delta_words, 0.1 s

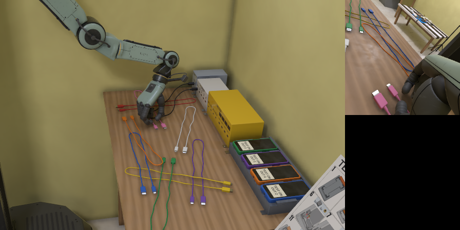R -35 819 1385, 10 99 -8, -70 2 -72, 7, tips 22 38 129, 24 75 131, 8 52 89, -13 49 80. Base. Camera 830, 2 49 87, 100 -5 0

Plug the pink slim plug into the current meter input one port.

R down 10 near 2 tipaway 1 tipleft 1 open 1t500500500i500500500m500500500r500500500 B500500500
